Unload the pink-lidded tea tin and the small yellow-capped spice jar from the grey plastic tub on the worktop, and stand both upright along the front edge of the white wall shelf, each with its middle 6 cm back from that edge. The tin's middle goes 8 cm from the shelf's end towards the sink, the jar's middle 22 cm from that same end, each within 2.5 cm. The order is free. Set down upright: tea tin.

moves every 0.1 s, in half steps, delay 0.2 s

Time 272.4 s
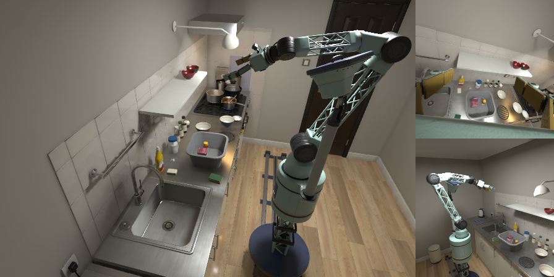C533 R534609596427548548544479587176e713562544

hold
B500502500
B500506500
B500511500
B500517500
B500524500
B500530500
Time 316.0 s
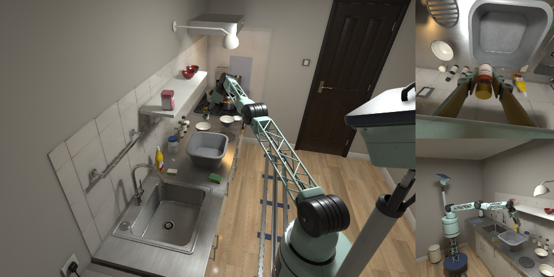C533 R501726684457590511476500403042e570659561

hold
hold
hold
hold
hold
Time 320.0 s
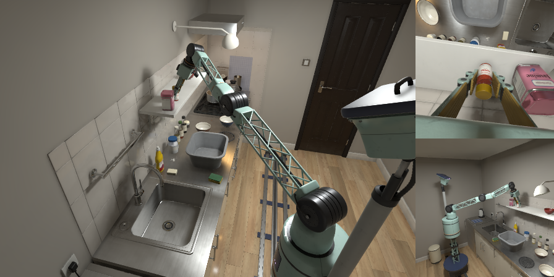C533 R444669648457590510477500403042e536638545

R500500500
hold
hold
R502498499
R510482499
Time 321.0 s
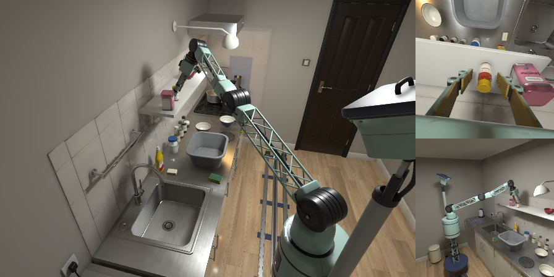C533 R451658648457589511476500403077e540633545

R570418489
R576436503
R581464517
R578480522
R559496521
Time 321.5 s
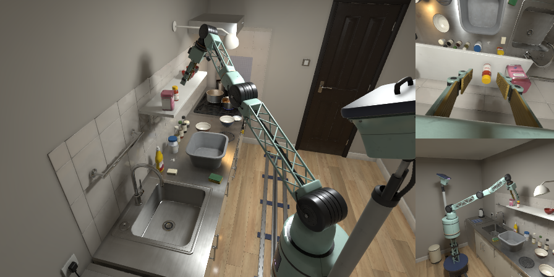C533 R468640647457589511476501403077e550623546

R536504516
R516502505
R506500500
R500500500
hold
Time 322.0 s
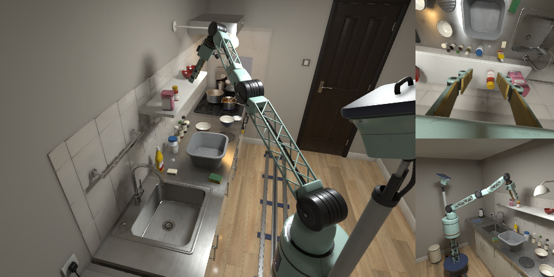C533 R477639651456589510477500403077e555622548

hold
hold
hold
hold
hold
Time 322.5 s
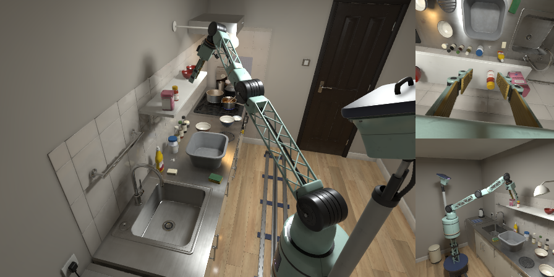C533 R477639651457590510477500403077e555621547

hold
hold
hold
hold
hold
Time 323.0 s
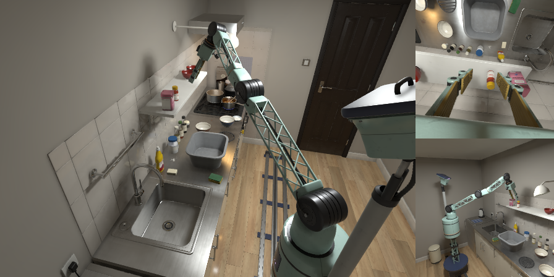C533 R477639651457590510477500403077e555621547

hold
hold
hold
hold
hold
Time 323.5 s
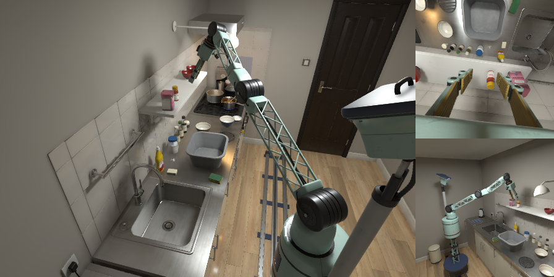C533 R477639651457590510477500403077e555621547

done
